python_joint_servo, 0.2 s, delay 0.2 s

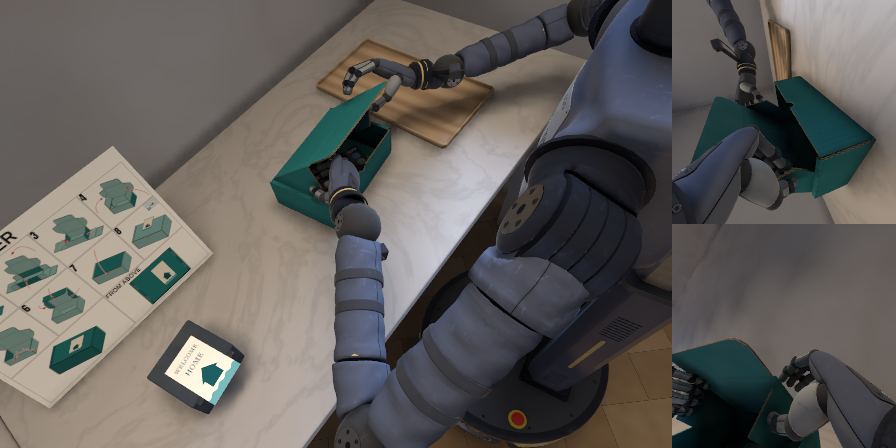R joints 19 53 -50 108 50 19 36, 514 -105 159, 37 87 -34, 70 -2 71, 44, tips 14 16 124, 21 75 125, 4 76 125, -12 75 122, -28 74 109. L joints 24 54 -52 129 17 -33 -35, 493 110 127, 88 -2 -48, 2 100 0, 0, tips 16 -31 123, 21 -43 123, 4 -44 124, -12 -47 122, -28 -77 109. Torso joints 685. Base. Camera 115 508 811, 36 -40 -84, -86 -50 -13
right.servo_j([0.333, 0.922, -0.877, 1.882, 0.881, 0.336, 0.633])
right.gripper.move(0.044)
right.move_thumb(0.014, 0.016, 0.124)
right.move_index(0.021, 0.075, 0.125)
right.move_middle(0.004, 0.076, 0.125)
right.move_ring(-0.012, 0.075, 0.122)
right.move_little(-0.028, 0.074, 0.109)
left.servo_j([0.420, 0.936, -0.910, 2.248, 0.299, -0.571, -0.611])
left.gripper.move(0.000)
left.move_thumb(0.016, -0.031, 0.123)
left.move_index(0.021, -0.043, 0.123)
left.move_middle(0.004, -0.044, 0.124)
left.move_ring(-0.012, -0.047, 0.122)
left.move_little(-0.028, -0.077, 0.109)
torso.move(0.685)
base.move(0.000, 0.000, 0.000)

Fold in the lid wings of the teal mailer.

right.servo_j([0.321, 0.858, -0.843, 1.888, 0.894, 0.278, 0.578])
right.gripper.move(0.038)
right.move_thumb(0.015, 0.017, 0.124)
right.move_index(0.021, 0.070, 0.125)
right.move_middle(0.004, 0.069, 0.125)
right.move_ring(-0.012, 0.067, 0.122)
right.move_little(-0.028, 0.066, 0.109)
left.servo_j([0.420, 0.936, -0.911, 2.246, 0.300, -0.568, -0.611])
left.move_thumb(0.020, -0.048, 0.117)
left.move_index(0.019, -0.032, 0.117)
left.move_middle(0.005, -0.040, 0.121)
left.move_little(-0.027, -0.078, 0.109)
